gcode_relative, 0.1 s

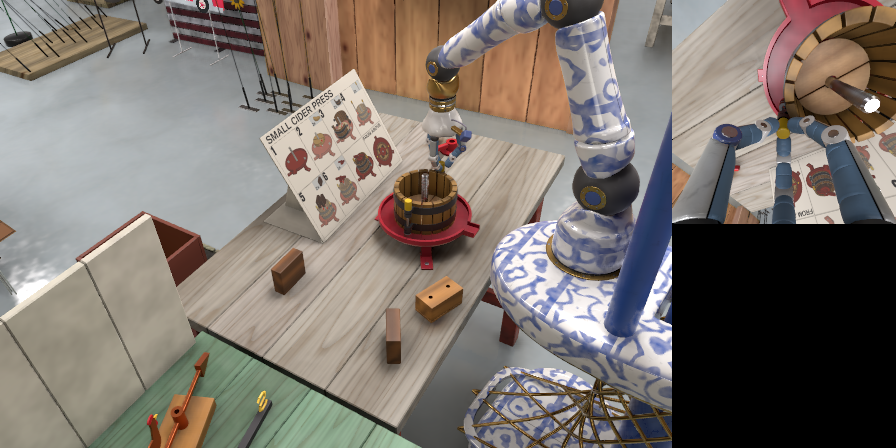R 447 -55 160, -1 -2 -100, 79 61 -2, 13, tips 0 -15 146, 12 6 147, -13 7 146. Base. Camera -172 945 914, 55 -55 -62, -75 -66 -8

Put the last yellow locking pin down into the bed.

G91 G1 X0.4 Y0.0 Z2.4 A0.0 B0.0 C0.0 S14.5
M100 (thumb) 0.0 -1.3 0.2
M100 (index) 0.9 1.5 0.4
